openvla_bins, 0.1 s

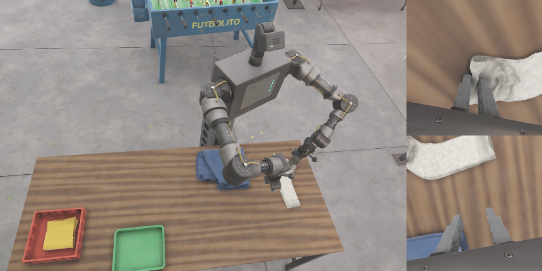R 373 271 1404, 14 54 83, 13 82 -56, 40. L 562 179 1662, -26 59 76, -65 48 -60, 12. Base. Camera 2239, 8 -57 -82

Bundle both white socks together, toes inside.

128 128 128 128 128 128 92 127 129 127 128 128 128 17 128 128 128
